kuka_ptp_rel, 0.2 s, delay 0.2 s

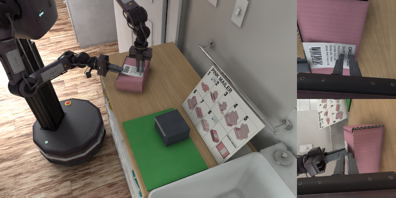R joints 7 19 -73 99 71 -19 -80, 478 -36 83, 98 -1 -17, -17 0 -98, 8. L joints 90 3 -111 55 -65 18 55, 577 -12 82, -2 -17 -98, 100 -2 -2, 13. Torso joints 748. Base. Camera 784 -930 885, -12 66 -74, 98 17 0

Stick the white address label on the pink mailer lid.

R: PTP_REL {A1 -6.63, A2 1.68, A3 3.85, A4 6.94, A5 -2.08, A6 1.66, A7 -4.89}
R: GRIP(9.0)
L: PTP_REL {A1 0.99, A2 0.79, A3 0.69, A4 1.76, A5 -0.78, A6 -0.19, A7 0.68}
L: GRIP(13.7)
